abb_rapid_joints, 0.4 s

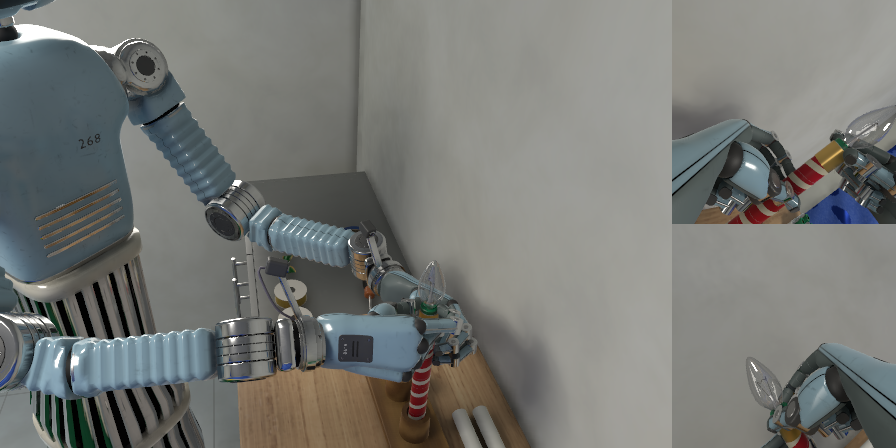R joints 50 20 -35 67 -93 20 -152, 666 135 279, -12 94 -33, 98 17 14, 0, tips 18 72 126, 16 106 127, 7 66 71, -10 65 58, -22 62 51. L joints 25 13 9 69 92 -37 8, 663 150 194, 18 -98 -1, -98 -18 0, 21, tips 16 -71 128, 26 -108 128, 7 -108 128, -10 -65 57, -22 -62 51. Torso joints 596. Camera 883 -390 791, -47 68 -56, 82 57 0
T_ROB_R: MoveAbsJ [50.2,19.6,-35.0,67.1,-93.2,19.8,-152.1], vmax, fine, tool0;
T_ROB_R: g_MoveTo 0.0;
T_ROB_R: Set_thumb [18.5,72.2,126.4];
T_ROB_R: Set_index [16.2,105.9,127.1];
T_ROB_R: Set_middle [7.1,65.8,70.8];
T_ROB_R: Set_ring [-10.1,64.6,57.8];
T_ROB_R: Set_little [-22.3,62.0,51.1];
T_ROB_L: MoveAbsJ [24.9,13.0,8.8,69.5,91.8,-37.3,8.3], vmax, fine, tool0;
T_ROB_L: g_MoveTo 21.0;
T_ROB_L: Set_thumb [16.1,-70.8,128.0];
T_ROB_L: Set_index [25.6,-108.3,127.8];
T_ROB_L: Set_middle [6.7,-108.4,127.6];
T_ROB_L: Set_ring [-9.7,-65.1,57.3];
T_ROB_L: Set_little [-22.1,-62.4,50.5];
Set_torso [595.7];

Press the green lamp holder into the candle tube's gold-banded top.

T_ROB_R: MoveAbsJ [48.8,17.7,-33.4,64.4,-88.7,20.2,-160.9], vmax, fine, tool0;
T_ROB_R: Set_thumb [18.0,96.0,115.6];
T_ROB_R: Set_index [22.2,74.2,116.2];
T_ROB_R: Set_middle [7.0,67.3,67.5];
T_ROB_R: Set_ring [-10.4,64.4,57.9];
T_ROB_R: Set_little [-21.2,62.0,51.3];
T_ROB_L: MoveAbsJ [25.4,13.0,9.1,68.7,92.3,-37.8,7.7], vmax, fine, tool0;
T_ROB_L: g_MoveTo 6.4;
T_ROB_L: Set_thumb [16.8,-76.0,126.7];
T_ROB_L: Set_index [24.7,-104.1,126.6];
T_ROB_L: Set_middle [6.6,-104.6,126.7];
T_ROB_L: Set_ring [-9.9,-65.5,57.3];
T_ROB_L: Set_little [-20.7,-62.3,51.0];
